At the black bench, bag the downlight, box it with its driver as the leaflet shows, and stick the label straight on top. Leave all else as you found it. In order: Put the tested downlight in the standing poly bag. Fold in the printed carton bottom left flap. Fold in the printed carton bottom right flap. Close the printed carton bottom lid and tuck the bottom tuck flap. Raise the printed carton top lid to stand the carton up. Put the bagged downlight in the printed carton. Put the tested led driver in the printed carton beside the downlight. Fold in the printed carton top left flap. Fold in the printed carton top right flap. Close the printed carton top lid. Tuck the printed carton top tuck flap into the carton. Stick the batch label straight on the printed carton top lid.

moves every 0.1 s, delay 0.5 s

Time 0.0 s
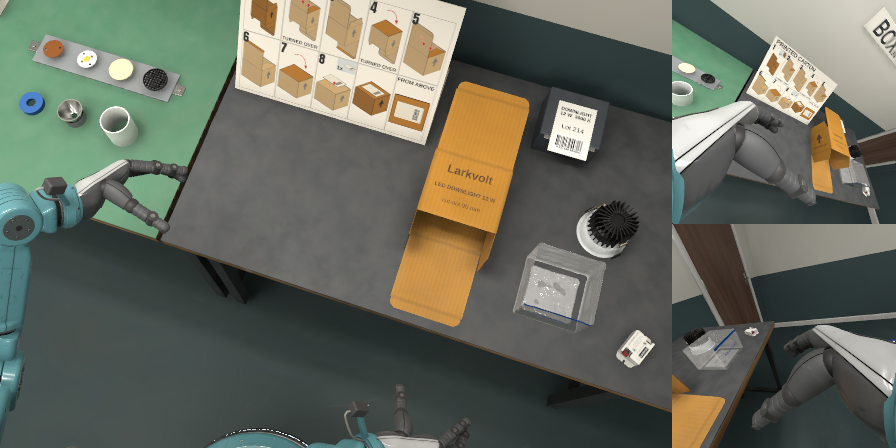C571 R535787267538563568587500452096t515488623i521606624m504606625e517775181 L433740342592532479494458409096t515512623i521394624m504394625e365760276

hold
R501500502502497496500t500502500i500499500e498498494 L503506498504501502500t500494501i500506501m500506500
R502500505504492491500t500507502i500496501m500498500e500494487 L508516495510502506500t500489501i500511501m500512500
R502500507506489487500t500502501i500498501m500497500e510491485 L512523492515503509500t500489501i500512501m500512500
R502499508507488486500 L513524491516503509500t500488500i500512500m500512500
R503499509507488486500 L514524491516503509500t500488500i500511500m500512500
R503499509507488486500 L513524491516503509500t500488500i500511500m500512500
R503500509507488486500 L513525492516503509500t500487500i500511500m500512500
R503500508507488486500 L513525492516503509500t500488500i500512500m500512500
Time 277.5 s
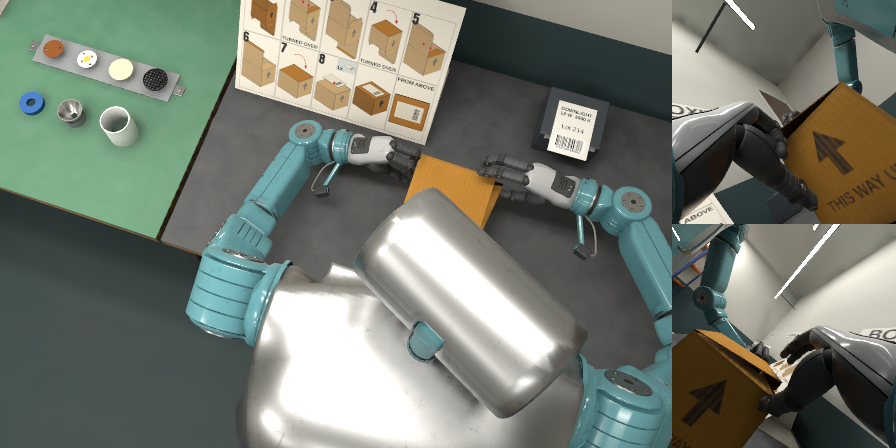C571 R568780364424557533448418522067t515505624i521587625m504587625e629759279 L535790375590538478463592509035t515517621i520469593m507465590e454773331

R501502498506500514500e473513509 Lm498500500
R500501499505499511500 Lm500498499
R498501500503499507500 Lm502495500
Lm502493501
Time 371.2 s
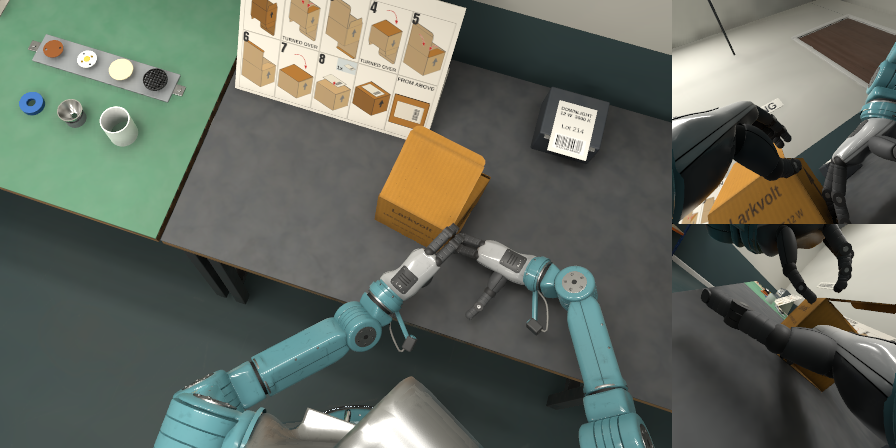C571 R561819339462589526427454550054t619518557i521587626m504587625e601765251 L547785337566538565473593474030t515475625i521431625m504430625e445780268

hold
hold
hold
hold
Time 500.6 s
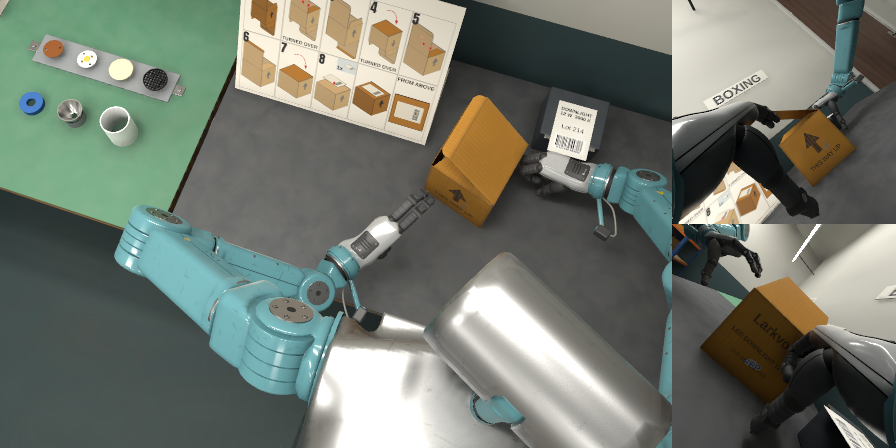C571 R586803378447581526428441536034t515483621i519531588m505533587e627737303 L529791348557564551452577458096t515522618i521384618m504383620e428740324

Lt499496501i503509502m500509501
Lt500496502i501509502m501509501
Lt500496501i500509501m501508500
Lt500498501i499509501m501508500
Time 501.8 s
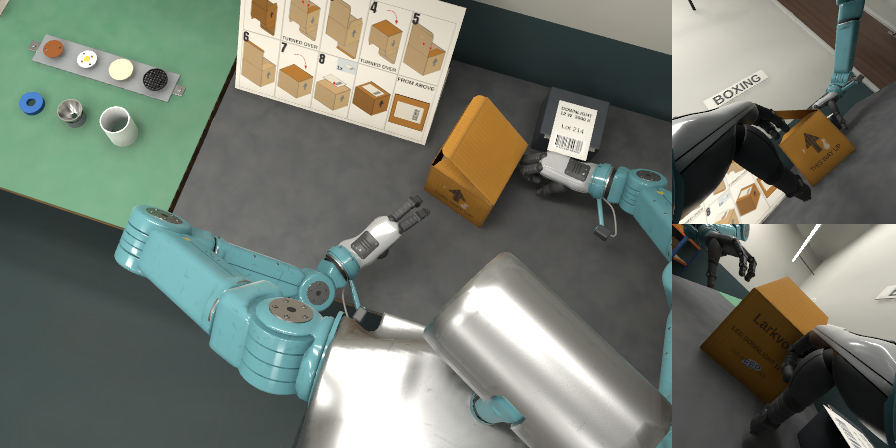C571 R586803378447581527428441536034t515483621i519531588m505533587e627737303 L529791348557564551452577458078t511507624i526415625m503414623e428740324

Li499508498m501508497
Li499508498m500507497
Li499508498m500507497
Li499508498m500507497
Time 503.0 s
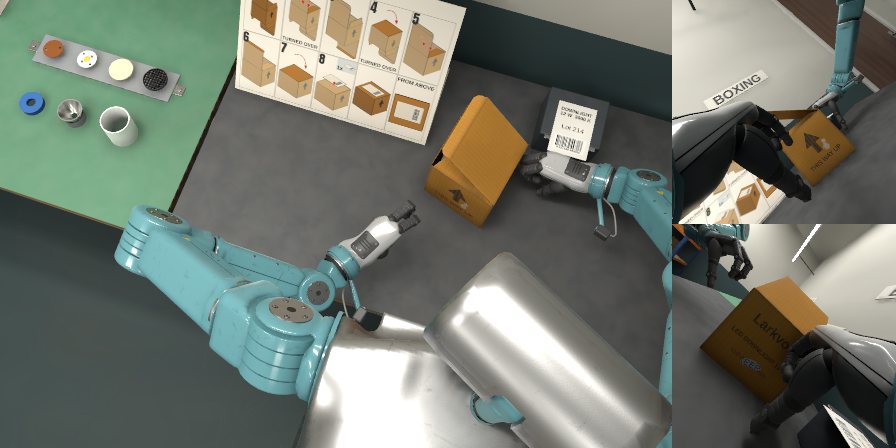C571 R586803378447581527428441536034t515483621i519531588m505533587e627737303 L529791348557564551452577458050t511507624i522444619m504441613e428740324

Li500506495m500505495
Li499506495m500505495
Li499506495m500505495
Li499506495m500505495
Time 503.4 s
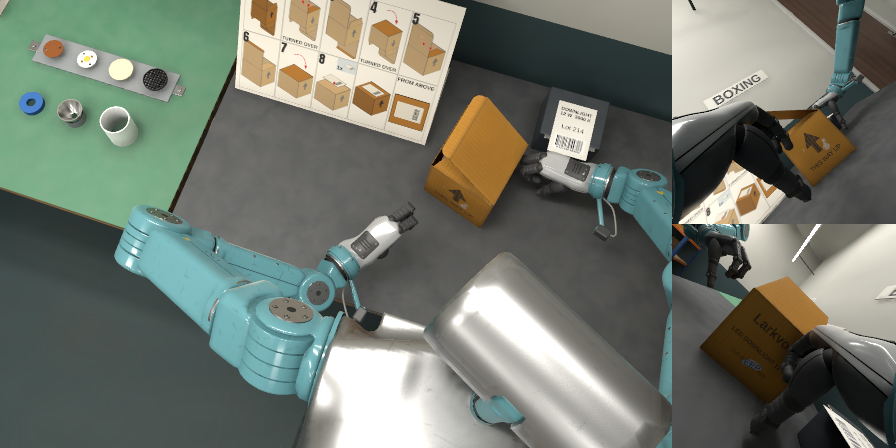C571 R586803378447581527428441536034t515483621i519531588m505533587e627737303 L529791348557564551452577458042t511507624i521453615m505448608e428740324

Li499506495m500504496
Li500504495m501504496
Li500503496m501504497
Lm501504497
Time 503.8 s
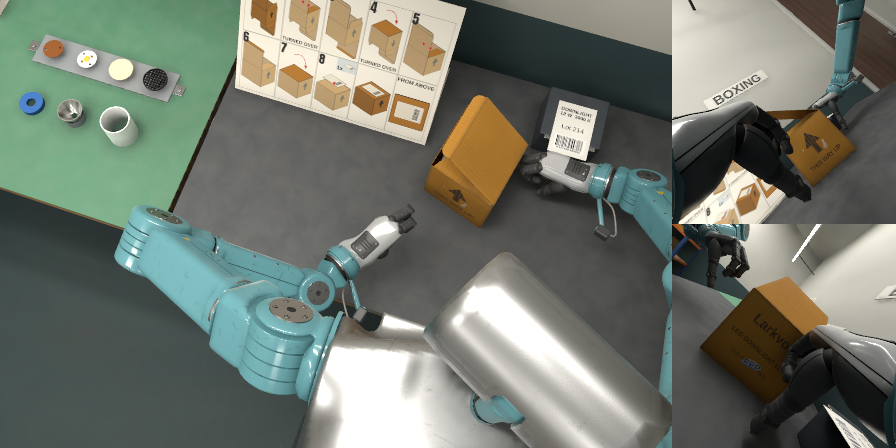C571 R586803378447581527428441536034t515483621i519531588m505533587e627737303 L529791348557564551452577458036t511507624i520459610m505454603e428740324

Li500501497m500504497
Lm500504497
Li500501498m500504497
Li500501498
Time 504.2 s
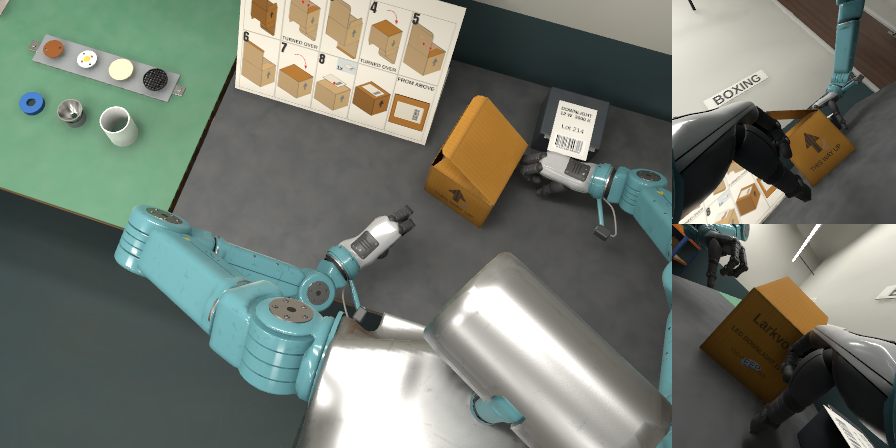C571 R586803378447581527428441536034t515483621i519531588m505533587e627737303 L529791348557564551452577458029t511507624i519467603m505460597e428740324

Li500501498m500501499
Li500500498
Li500500498
Li500500498
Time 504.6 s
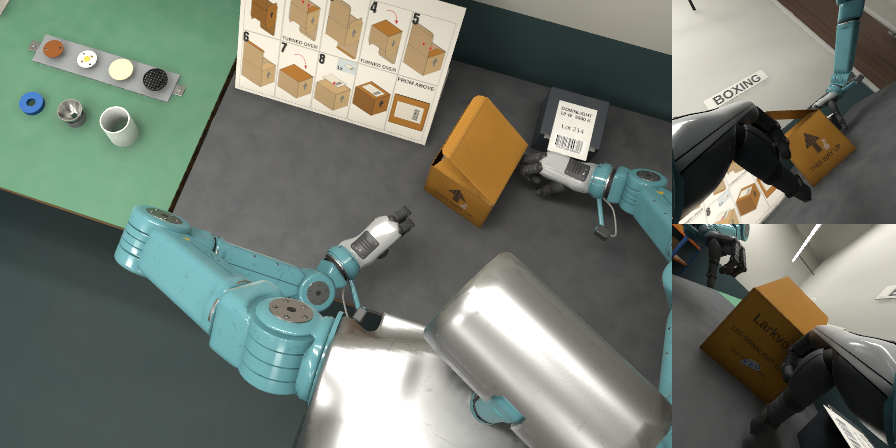C571 R586803378447581527428441536034t515483621i519531588m505533587e627737303 L529791348557564551452577458026t511507624i519468599m506465593e428740324

Li500500498
Li500500498
Li500500498
Li500500498
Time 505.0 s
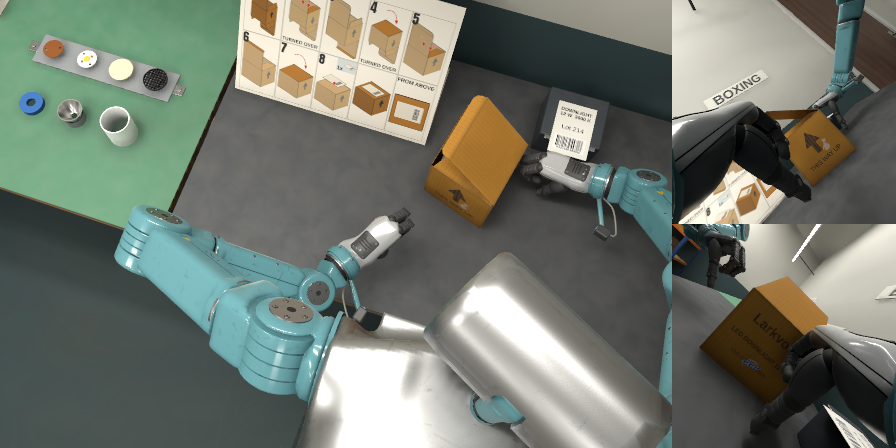C571 R586803378447581527428441536034t515483621i519531588m505533587e627737303 L529791348557564551452577458025t511507624i519469597m506467592e428740324

hold
hold
hold
hold
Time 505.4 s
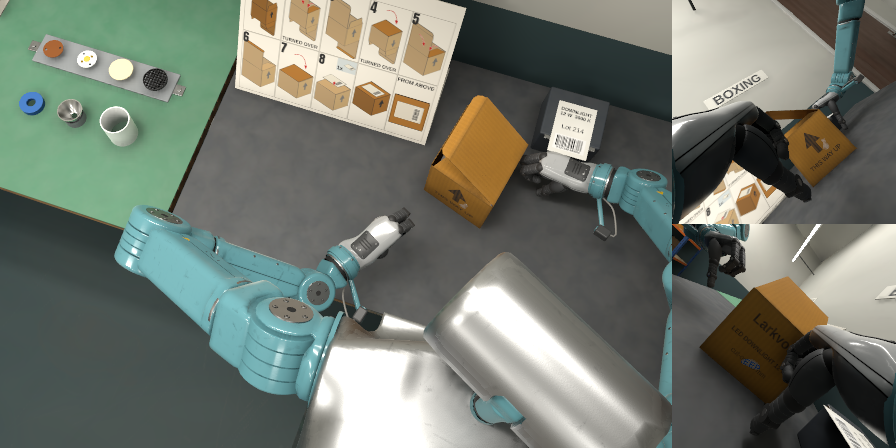C571 R586803378447581527428441536034t515483621i519531588m505533587e627737303 L529791348557564551452577458025t511507624i519469594m506467592e428740324

hold
hold
hold
hold
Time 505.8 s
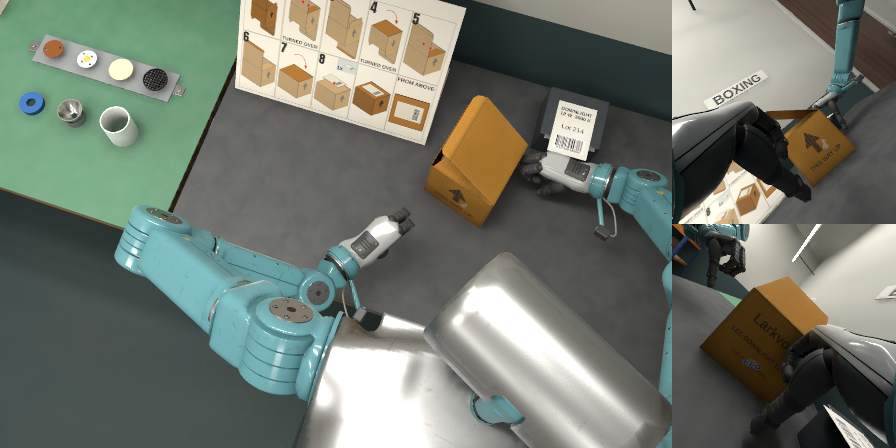C571 R586803378447581527428441536034t515483621i519531588m505533587e627737303 L529791348557564551452577458025t511507624i519469593m506467592e428740324

hold
hold
hold
hold
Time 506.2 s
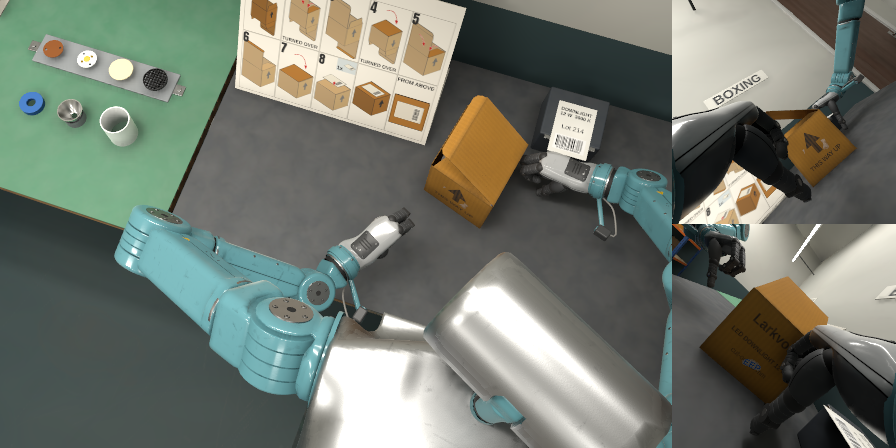C571 R586803378447581527428441536034t515483621i519531588m505533587e627737303 L529791348557564551452577458025t511507624i519469593m506467592e428740324

hold
hold
hold
hold
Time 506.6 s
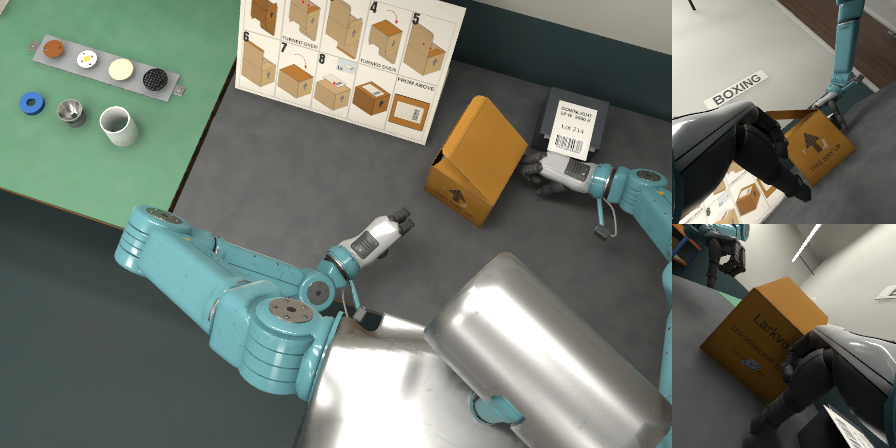C571 R586803378447581527428441536034t515483621i519531588m505533587e627737303 L529791348557564551452577458025t511507624i519469593m506467592e428740324

hold
hold
hold
hold
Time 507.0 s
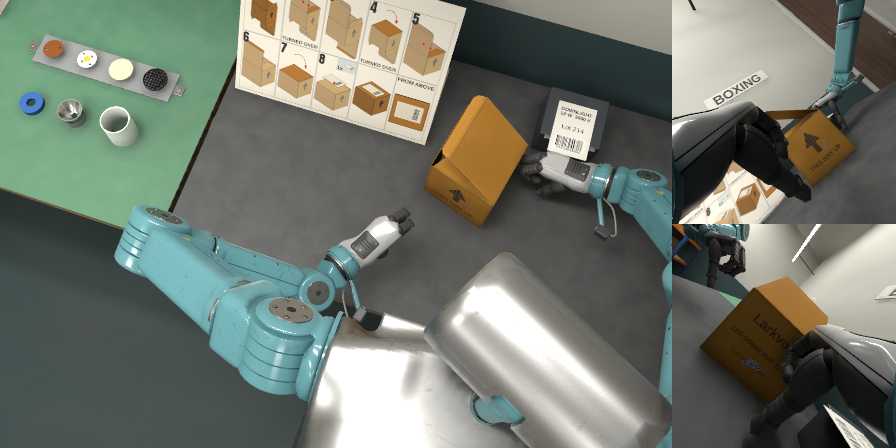C571 R586803378447581527428441536034t515483621i519531588m505533587e627737303 L529791348557564551452577458025t511507624i519469593m506467592e428740324

hold
hold
hold
hold
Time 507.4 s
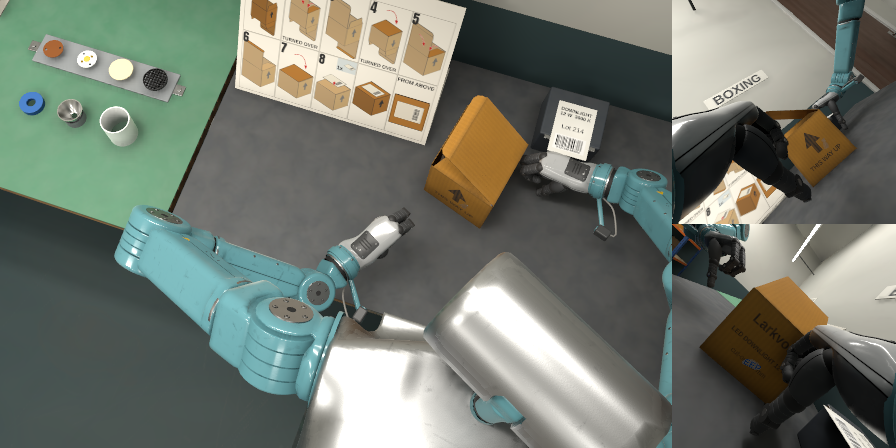C571 R586803378447581527428441536034t515483621i519531588m505533587e627737303 L529791348557564551452577458025t511507624i519469593m506467592e428740324

hold
hold
hold
hold
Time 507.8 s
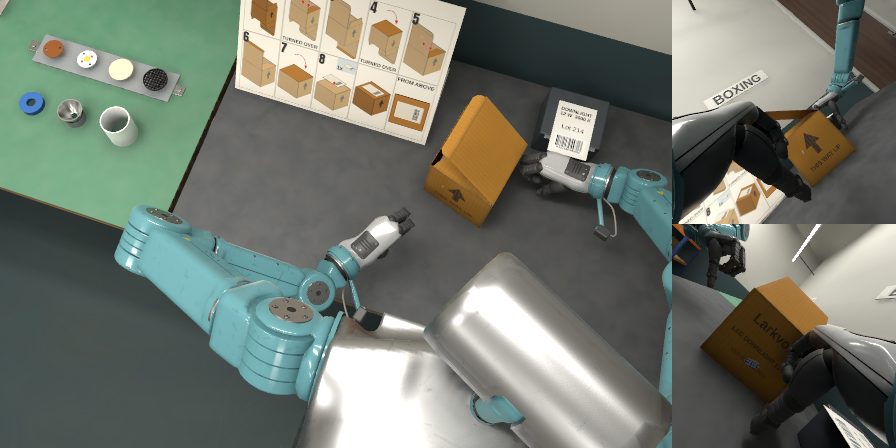C571 R586803378447581527428441536034t515483621i519531588m505533587e627737303 L529791348557564551452577458025t511507624i519469593m506467592e428740324

hold
hold
hold
hold
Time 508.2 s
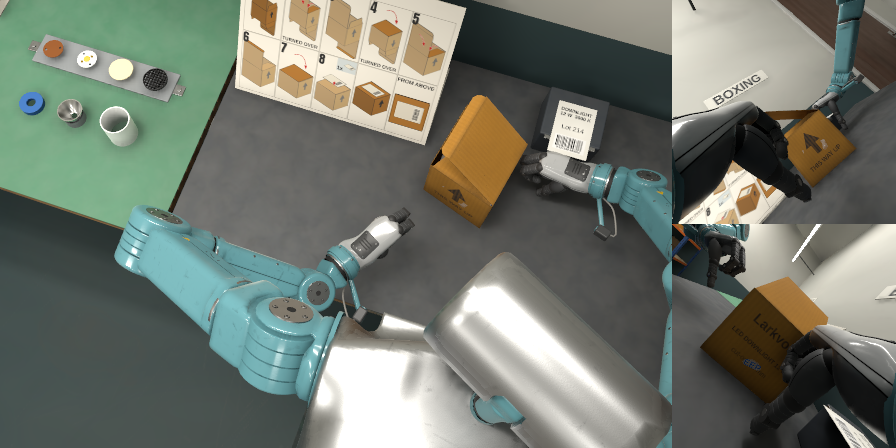C571 R586803378447581527428441536034t515483621i519531588m505533587e627737303 L529791348557564551452577458025t511507624i519469593m506467592e428740324

hold
hold
hold
hold
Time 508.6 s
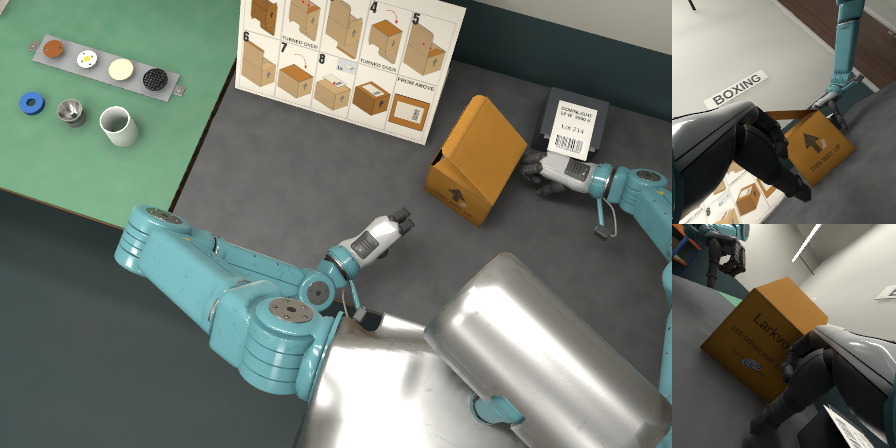C571 R586803378447581527428441536034t515483621i519531588m505533587e627737303 L529791348557564551452577458025t511507624i519469593m506467592e428740324

hold
hold
hold
hold
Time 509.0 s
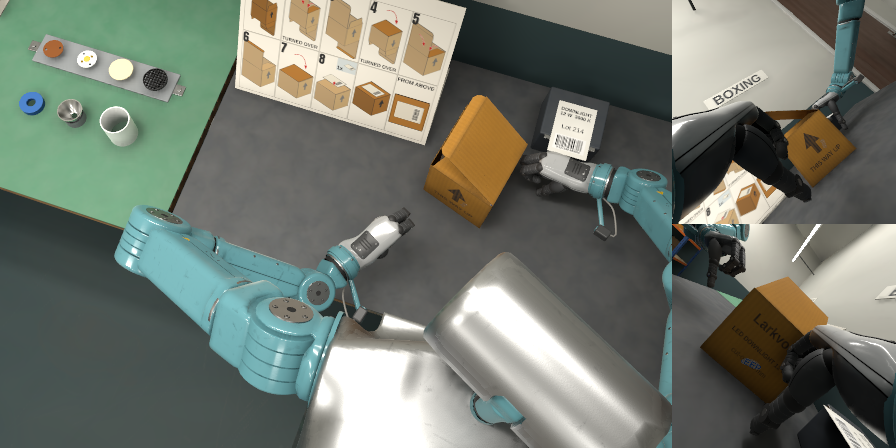C571 R586803378447581527428441536034t515483621i519531588m505533587e627737303 L529791348557564551452577458025t511507624i519469593m506467592e428740324

hold
hold
hold
hold
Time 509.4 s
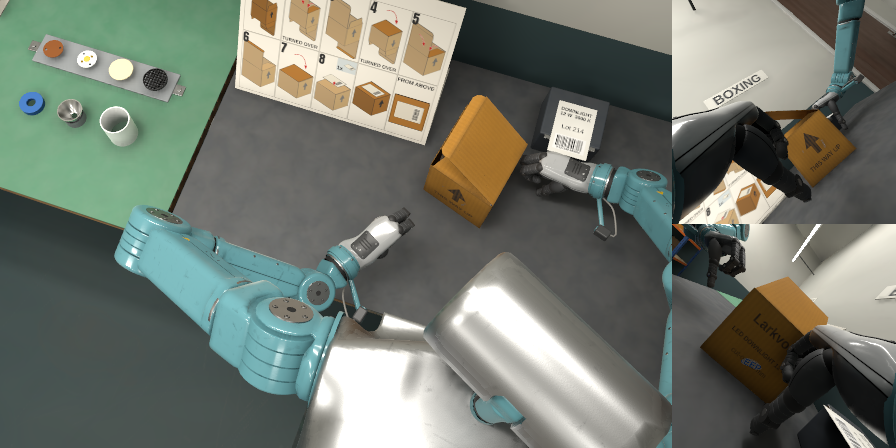C571 R586803378447581527428441536034t515483621i519531588m505533587e627737303 L529791348557564551452577458025t511507624i519469593m506467592e428740324

hold
hold
hold
hold
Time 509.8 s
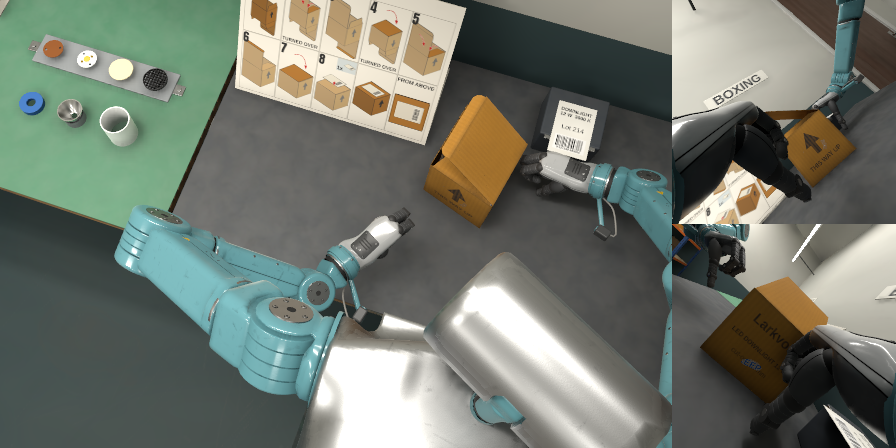C571 R586803378447581527428441536034t515483621i519531588m505533587e627737303 L529791348557564551452577458025t511507624i519469593m506467592e428740324

hold
hold
hold
hold
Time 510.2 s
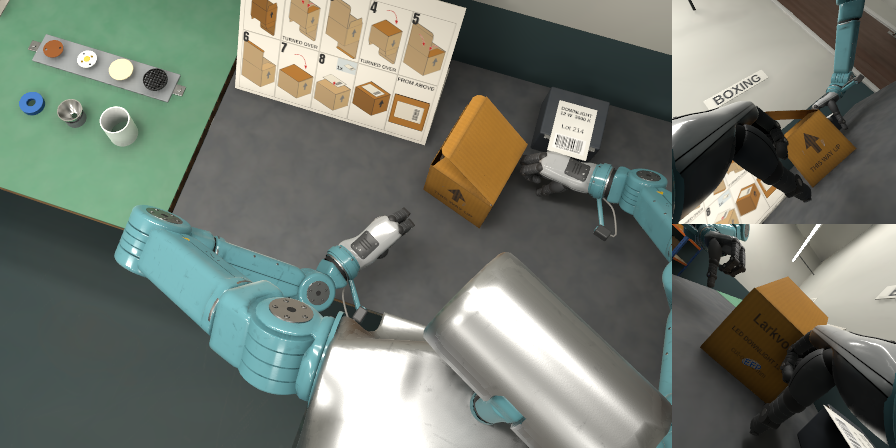C571 R586803378447581527428441536034t515483621i519531588m505533587e627737303 L529791348557564551452577458025t511507624i519469593m506467592e428740324

hold
hold
hold
hold
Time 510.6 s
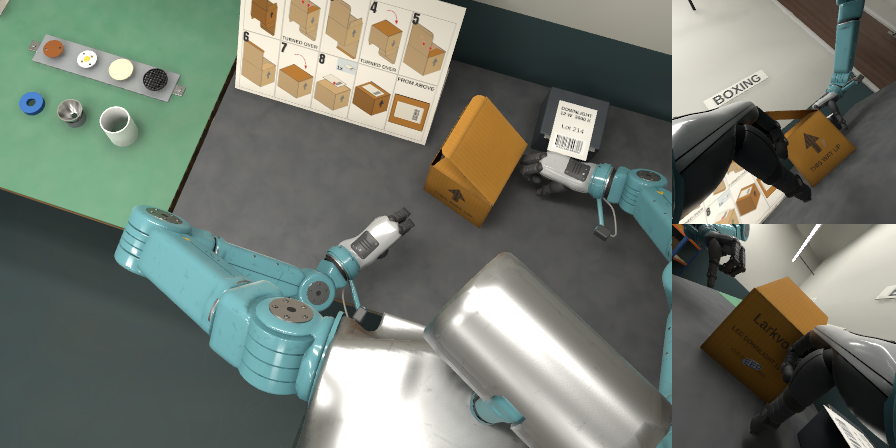C571 R586803378447581527428441536034t515483621i519531588m505533587e627737303 L529791348557564551452577458025t511507624i519469593m506467592e428740324

hold
hold
hold
hold
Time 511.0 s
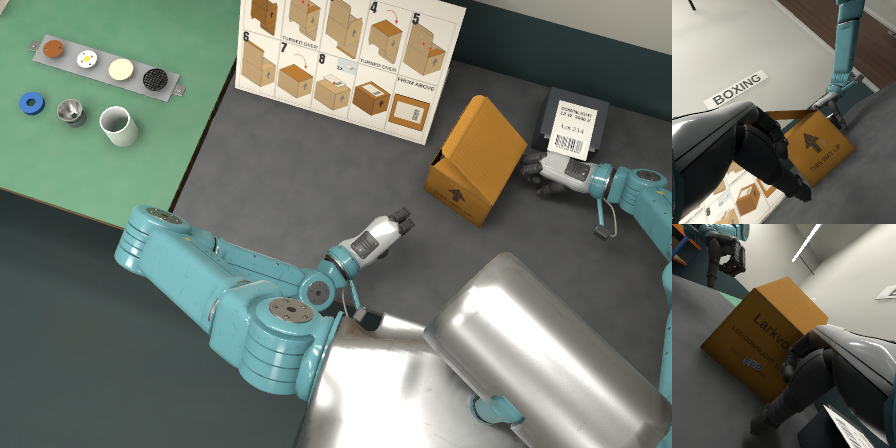C571 R586803378447581527428441536034t515483621i519531588m505533587e627737303 L529791348557564551452577458025t511507624i519469593m506467592e428740324

hold
hold
hold
hold
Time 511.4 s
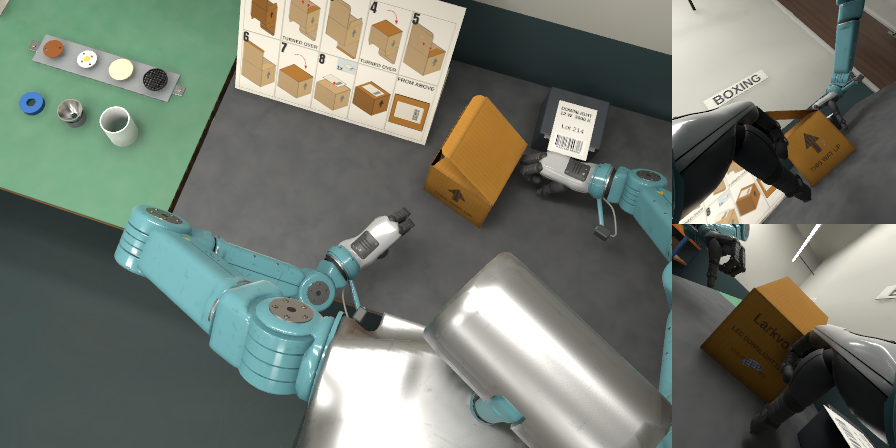C571 R586803378447581527428441536034t515483621i519531588m505533587e627737303 L529791348557564551452577458025t511507624i519469593m506467592e428740324

hold
hold
hold
hold
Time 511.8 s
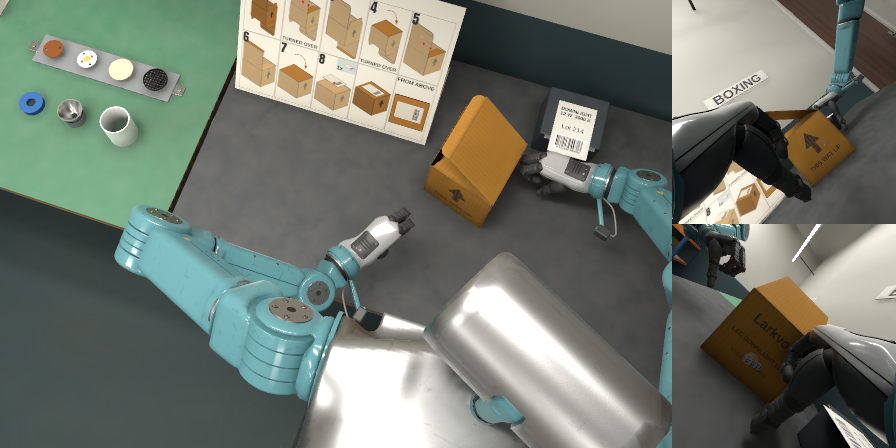C571 R586803378447581527428441536034t515483621i519531588m505533587e627737303 L529791348557564551452577458025t511507624i519469593m506467592e428740324

hold
hold
hold
hold
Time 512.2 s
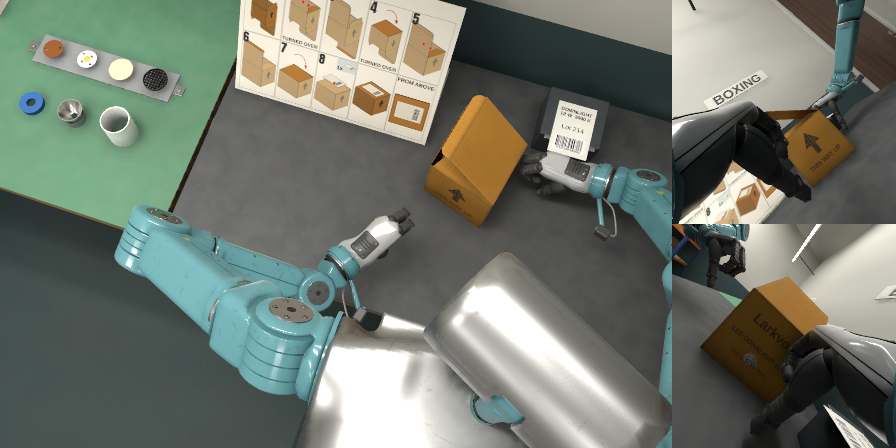C571 R586803378447581527428441536034t515483621i519531588m505533587e627737303 L529791348557564551452577458025t511507624i519469593m506467592e428740324

hold
hold
hold
hold
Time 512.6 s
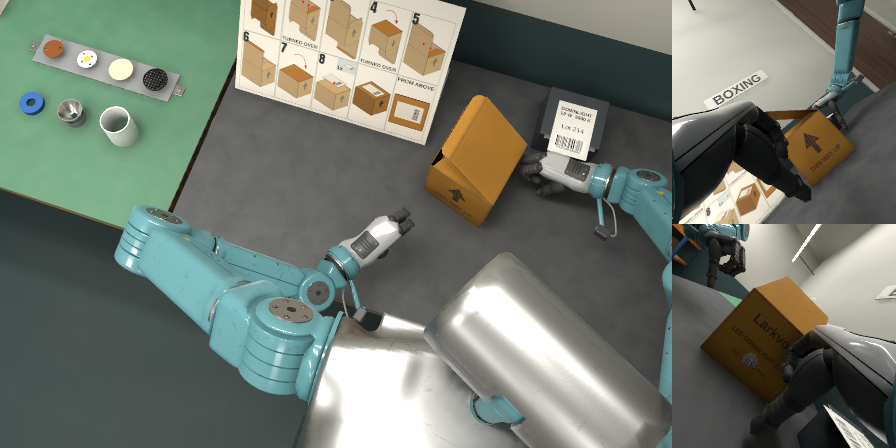C571 R586803378447581527428441536034t515483621i519531588m505533587e627737303 L529791348557564551452577458025t511507624i519469593m506467592e428740324

hold
hold
hold
hold
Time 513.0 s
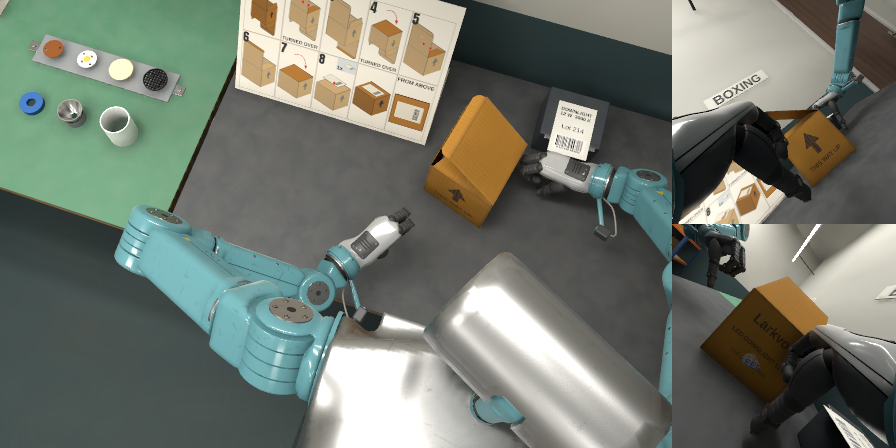C571 R586803378447581527428441536034t515483621i519531588m505533587e627737303 L529791348557564551452577458025t511507624i519469593m506467592e428740324

hold
hold
hold
hold
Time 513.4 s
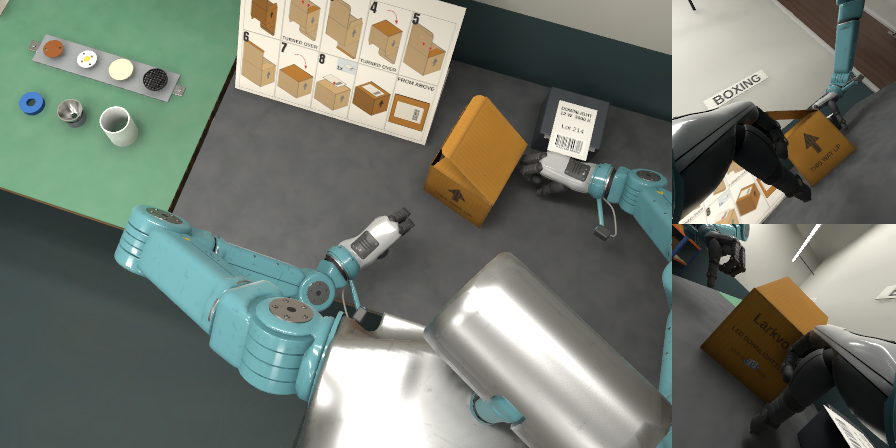C571 R586803378447581527428441536034t515483621i519531588m505533587e627737303 L529791348557564551452577458025t511507624i519469593m506467592e428740324

hold
hold
hold
hold
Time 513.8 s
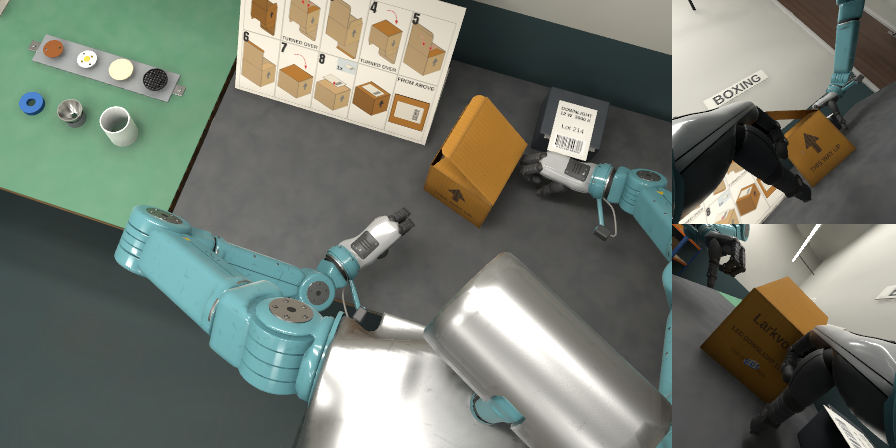C571 R586803378447581527428441536034t515483621i519531588m505533587e627737303 L529791348557564551452577458025t511507624i519469593m506467592e428740324

hold
hold
hold
hold
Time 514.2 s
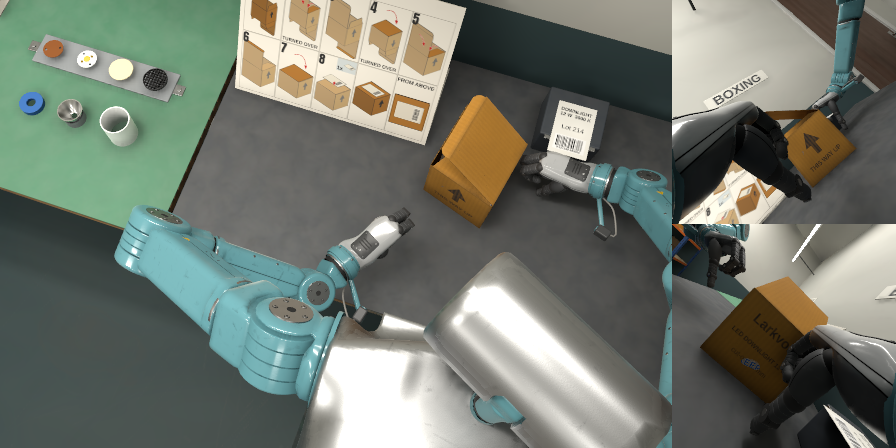C571 R586803378447581527428441536034t515483621i519531588m505533587e627737303 L529791348557564551452577458025t511507624i519469593m506467592e428740324

hold
hold
hold
hold
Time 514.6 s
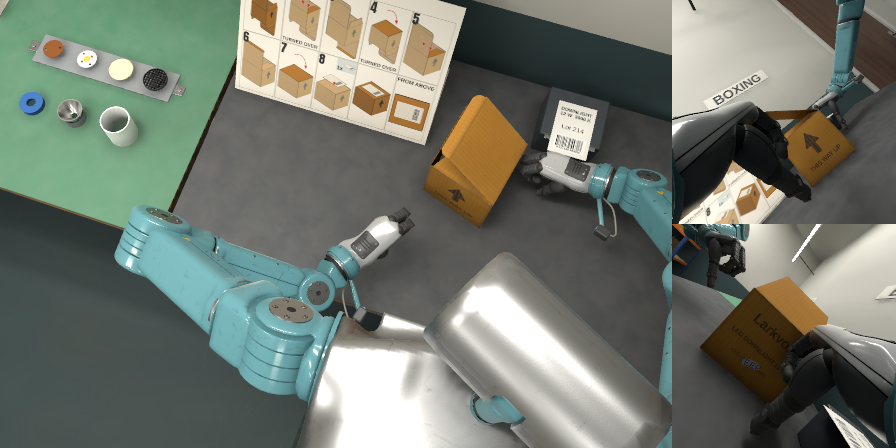C571 R586803378447581527428441536034t515483621i519531588m505533587e627737303 L529791348557564551452577458025t511507624i519469593m506467592e428740324

hold
hold
hold
hold
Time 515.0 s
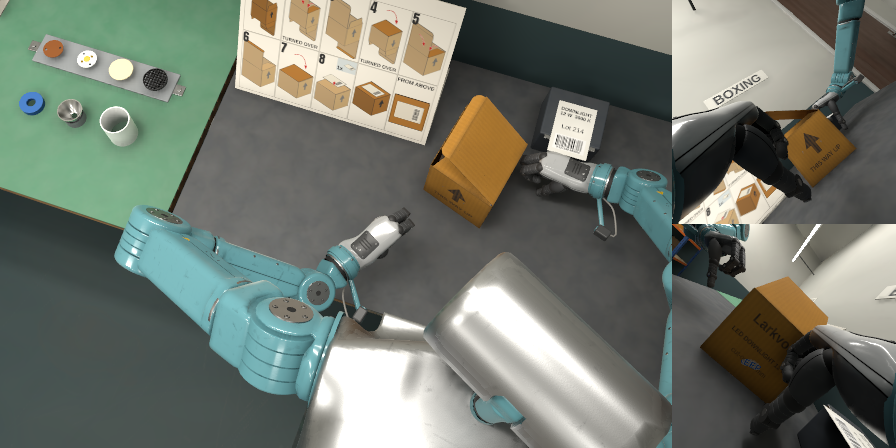C571 R586803378447581527428441536034t515483621i519531588m505533587e627737303 L529791348557564551452577458025t511507624i519469593m506467592e428740324

hold
hold
hold
hold
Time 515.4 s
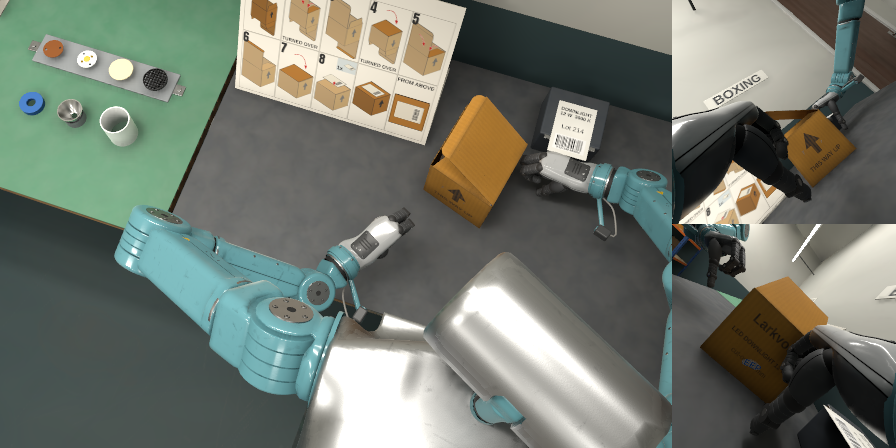C571 R586803378447581527428441536034t515483621i519531588m505533587e627737303 L529791348557564551452577458025t511507624i519469593m506467592e428740324

hold
hold
hold
hold
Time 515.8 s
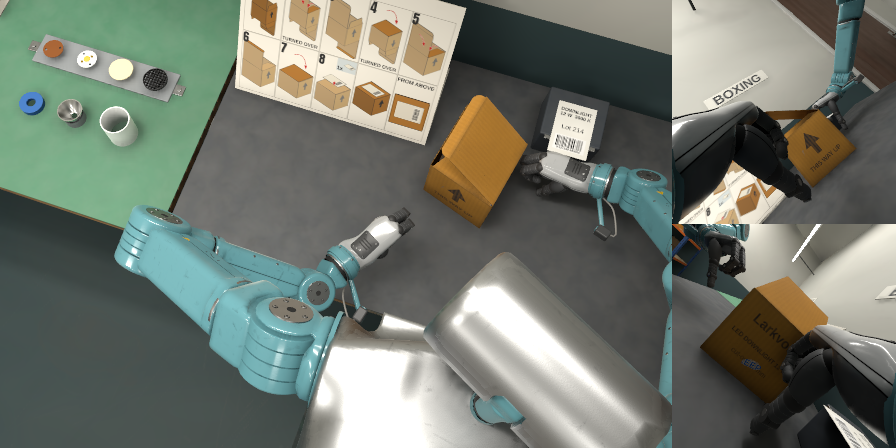C571 R586803378447581527428441536034t515483621i519531588m505533587e627737303 L529791348557564551452577458025t511507624i519469593m506467592e428740324

hold
hold
hold
hold
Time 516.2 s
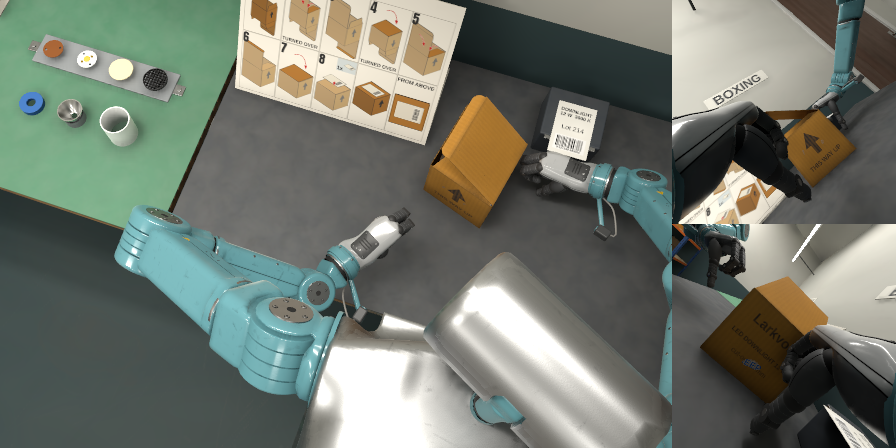C571 R586803378447581527428441536034t515483621i519531588m505533587e627737303 L529791348557564551452577458025t511507624i519469593m506467592e428740324

hold
hold
hold
hold
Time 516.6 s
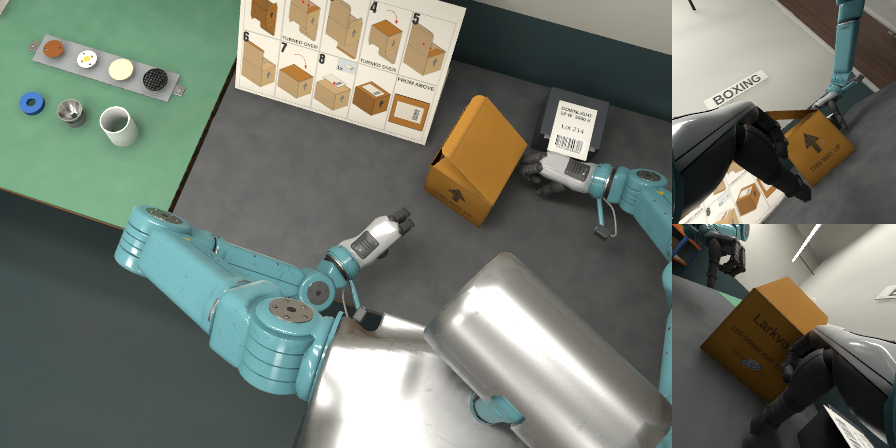C571 R586803378447581527428441536034t515483621i519531588m505533587e627737303 L529791348557564551452577458025t511507624i519469593m506467592e428740324

hold
hold
hold
hold
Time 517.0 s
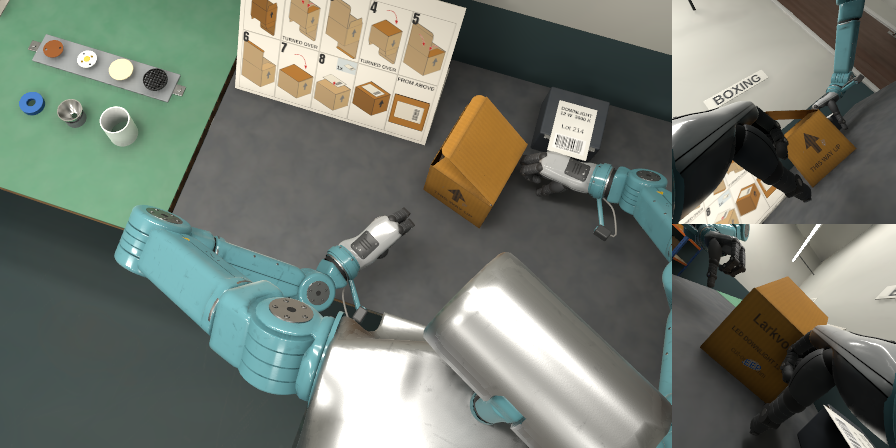C571 R586803378447581527428441536034t515483621i519531588m505533587e627737303 L529791348557564551452577458025t511507624i519469593m506467592e428740324

hold
hold
hold
hold
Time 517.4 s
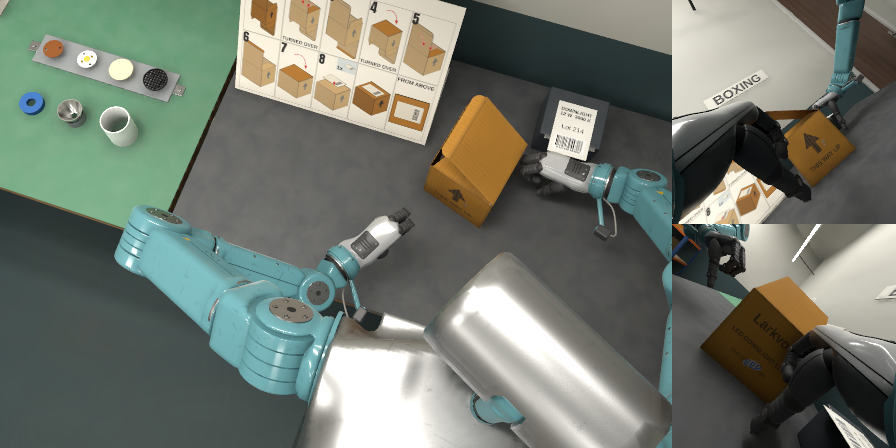C571 R586803378447581527428441536034t515483621i519531588m505533587e627737303 L529791348557564551452577458025t511507624i519469593m506467592e428740324

hold
hold
R508496495 L504503505501499499500
R514492489500501500500e527490489 L508505510502498498500
